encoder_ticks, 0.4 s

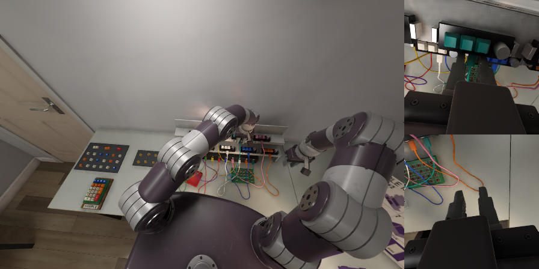R joints 23 17 43 90 5 27 -35, 415 -331 230, 7 1 -100, 14 -99 0, 23. L joints -32 60 14 56 -4 47 43, 528 -95 186, 7 1 -100, 14 -99 0, 21. Torso joints 843. Base. Camera 15 14 909, 57 13 -81, 22 -98 0
2310,2237,2532,3077,2102,2355,1648,23,1681,2733,2204,2680,2008,2584,2536,21,843,0,0,2048

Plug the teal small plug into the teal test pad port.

2310,2236,2532,3078,2103,2355,1647,23,1644,2595,2254,2807,2002,2547,2578,21,843,0,0,2048
